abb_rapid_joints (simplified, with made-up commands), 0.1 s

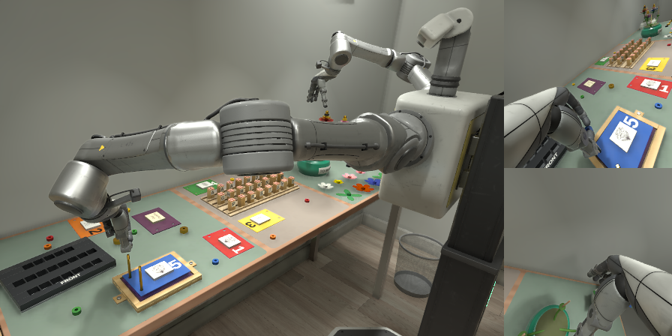R joints 85 77 -59 107 -109 95 -105, 602 -304 318, 1 0 -100, 87 -49 1, 104, tips 9 -10 133, 25 112 135, 7 113 135, -11 113 131. L joints 22 101 -42 79 147 -59 -57, 466 654 108, -12 -21 -97, -86 51 0, 2, tips 17 -37 122, 19 -63 124, 7 -47 73, -11 -45 65. Torso joints 675. Base. Camera -182 966 569, 62 -69 -36, -73 -68 5
T_ROB_R: MoveAbsJ [85.4,77.1,-59.0,106.6,-109.2,94.8,-105.4], v10, fine, tool0;
T_ROB_R: g_MoveTo 103.7;
T_ROB_R: Set_thumb [8.8,-9.9,133.1];
T_ROB_R: Set_index [24.9,112.2,134.9];
T_ROB_R: Set_middle [6.5,112.7,135.3];
T_ROB_R: Set_ring [-11.4,113.1,131.3];
T_ROB_L: MoveAbsJ [22.1,101.5,-41.8,78.8,146.9,-58.9,-56.6], v10, fine, tool0;
T_ROB_L: g_MoveTo 2.0;
T_ROB_L: Set_thumb [17.4,-37.2,122.5];
T_ROB_L: Set_index [18.6,-63.5,124.1];
T_ROB_L: Set_middle [7.3,-47.3,73.4];
T_ROB_L: Set_ring [-10.7,-44.6,64.9];
Set_torso [675.0];
Set_base [0.0,0.0,0.0];

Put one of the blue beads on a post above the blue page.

T_ROB_L: MoveAbsJ [21.5,101.6,-41.7,77.6,147.4,-60.0,-58.0], v80, fine, tool0;
T_ROB_L: g_MoveTo 0.0;
T_ROB_L: Set_thumb [17.4,-41.7,120.5];
T_ROB_L: Set_index [19.0,-59.3,122.1];
T_ROB_L: Set_middle [7.2,-47.2,73.7];
T_ROB_L: Set_ring [-10.7,-44.1,65.3];
Set_base [-0.1,0.2,0.0];
